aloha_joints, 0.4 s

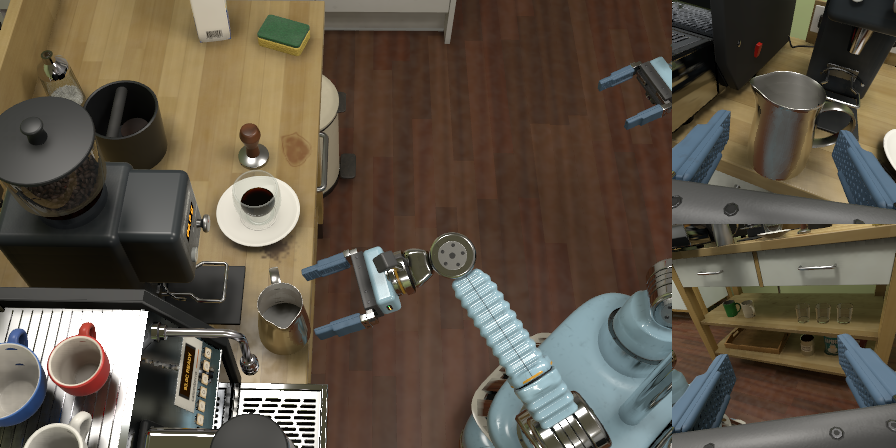R joints -33 -18 -55 97 46 88 83, 380 -314 852, 37 91 -19, 93 -37 5, 94. L joints -11 -12 4 87 94 -76 65, 424 471 991, 50 82 -29, 85 -52 -1, 94. Torso joints 160. Camera 1 809 2121, 38 -35 -86, -69 -73 -2
[-0.200, -0.206, 0.067, 1.524, 1.638, -1.328, 1.130, 1.00, -0.570, -0.307, -0.955, 1.701, 0.811, 1.535, 1.448, 1.00, 0.160]

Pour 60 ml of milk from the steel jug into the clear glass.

[-0.137, -0.183, -0.051, 1.588, 1.570, -1.126, 1.227, 1.00, -0.569, -0.307, -0.954, 1.702, 0.811, 1.534, 1.448, 1.00, 0.160]
